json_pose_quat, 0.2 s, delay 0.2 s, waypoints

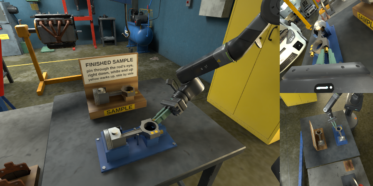R 620 -178 55, 66 63 -41, 46 -77 -44, 13. Base. Camera 628 290 465, 11 -85 -52, -99 -13 1
{"arm": {"position": [0.620, -0.178, 0.055], "rotation": [0.320, -0.834, -0.107, -0.437], "gripper": 0.013}, "base": [0.000, 0.000, 0.000]}

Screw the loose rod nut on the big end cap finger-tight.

{"arm": {"position": [0.620, -0.179, 0.055], "rotation": [0.583, -0.754, 0.101, -0.284], "gripper": 0.020}}
